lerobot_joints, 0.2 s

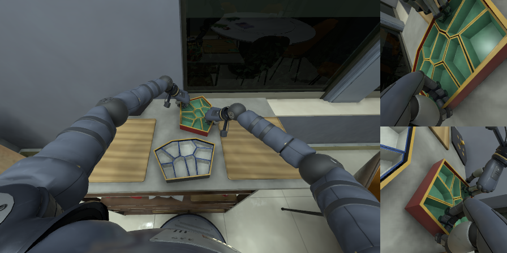R joints 58 17 -71 70 60 -45 -36, 641 10 833, 36 -8 -93, 23 97 0, 3, tips 16 37 124, 25 56 125, 6 55 125, -10 41 57, -22 41 52. L joints 71 21 -80 37 95 -49 -78, 737 213 834, 31 26 -91, -25 95 19, 5, tips 15 -35 124, 22 -56 125, 5 -55 125, -10 -41 57, -22 -41 51. Torso joints 712. Base. Head 13 51. Camera 124 17 1418, 62 14 -77, 22 -97 0
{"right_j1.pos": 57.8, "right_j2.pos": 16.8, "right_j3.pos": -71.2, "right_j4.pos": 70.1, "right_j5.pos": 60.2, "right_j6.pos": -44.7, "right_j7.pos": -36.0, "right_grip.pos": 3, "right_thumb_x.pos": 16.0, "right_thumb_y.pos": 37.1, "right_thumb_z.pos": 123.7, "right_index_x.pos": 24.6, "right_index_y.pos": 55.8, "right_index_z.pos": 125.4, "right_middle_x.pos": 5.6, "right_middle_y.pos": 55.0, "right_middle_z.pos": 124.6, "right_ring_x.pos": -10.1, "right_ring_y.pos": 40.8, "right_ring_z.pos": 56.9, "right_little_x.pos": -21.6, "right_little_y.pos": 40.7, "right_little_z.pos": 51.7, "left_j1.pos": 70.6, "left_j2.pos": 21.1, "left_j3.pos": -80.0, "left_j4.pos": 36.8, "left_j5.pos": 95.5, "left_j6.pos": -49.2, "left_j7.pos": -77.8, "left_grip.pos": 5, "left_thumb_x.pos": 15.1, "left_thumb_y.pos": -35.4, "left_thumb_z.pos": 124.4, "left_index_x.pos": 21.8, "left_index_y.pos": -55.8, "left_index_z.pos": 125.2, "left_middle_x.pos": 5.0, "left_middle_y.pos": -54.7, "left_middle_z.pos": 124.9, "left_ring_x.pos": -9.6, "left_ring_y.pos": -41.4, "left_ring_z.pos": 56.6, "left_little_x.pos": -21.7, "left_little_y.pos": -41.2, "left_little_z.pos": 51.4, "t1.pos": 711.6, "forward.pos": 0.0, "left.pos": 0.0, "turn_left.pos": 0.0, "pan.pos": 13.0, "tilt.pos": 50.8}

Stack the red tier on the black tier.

{"right_j1.pos": 58.4, "right_j2.pos": 17.2, "right_j3.pos": -71.0, "right_j4.pos": 71.6, "right_j5.pos": 59.8, "right_j6.pos": -46.0, "right_j7.pos": -34.8, "right_grip.pos": 0, "right_thumb_x.pos": 20.3, "right_thumb_y.pos": 74.0, "right_thumb_z.pos": 102.8, "right_index_x.pos": 19.3, "right_index_y.pos": 35.8, "right_index_z.pos": 115.4, "right_middle_x.pos": 4.8, "right_middle_y.pos": 37.0, "right_middle_z.pos": 114.0, "right_ring_x.pos": -9.9, "right_ring_y.pos": 42.0, "right_ring_z.pos": 56.3, "right_little_x.pos": -21.3, "right_little_y.pos": 40.8, "right_little_z.pos": 51.2, "left_j1.pos": 71.3, "left_j2.pos": 22.5, "left_j3.pos": -80.7, "left_j4.pos": 39.5, "left_j5.pos": 94.4, "left_j6.pos": -49.6, "left_j7.pos": -75.4, "left_grip.pos": 0, "left_thumb_x.pos": 19.5, "left_thumb_y.pos": -75.4, "left_thumb_z.pos": 102.4, "left_index_x.pos": 19.8, "left_index_y.pos": -36.0, "left_index_z.pos": 116.2, "left_middle_x.pos": 5.0, "left_middle_y.pos": -36.3, "left_middle_z.pos": 113.5, "left_ring_x.pos": -10.6, "left_ring_y.pos": -42.9, "left_ring_z.pos": 55.6, "left_little_x.pos": -21.6, "left_little_y.pos": -42.1, "left_little_z.pos": 50.7, "t1.pos": 711.6, "forward.pos": 0.0, "left.pos": 0.0, "turn_left.pos": 0.0, "pan.pos": 12.8, "tilt.pos": 50.8}
